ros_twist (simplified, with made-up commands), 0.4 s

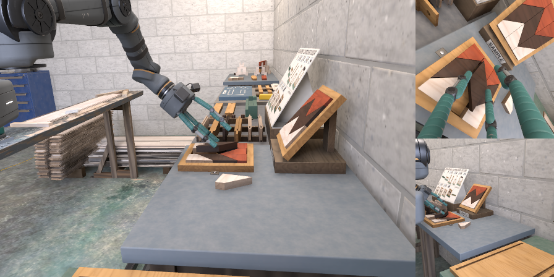R 633 332 74, 66 -33 -67, 66 -17 73, 65. Base. Camera 385 -559 338, 22 93 -28, 97 -25 -4

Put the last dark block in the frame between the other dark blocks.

twist: {linear: {x: 0.002, y: 0.004, z: -0.013}, angular: {x: 0.06, y: -0.01, z: -0.01}}
gripper: {position: 0.062}
cmd_vel: {linear: {x: 0.000, y: 0.000}, angular: {z: 0.000}}
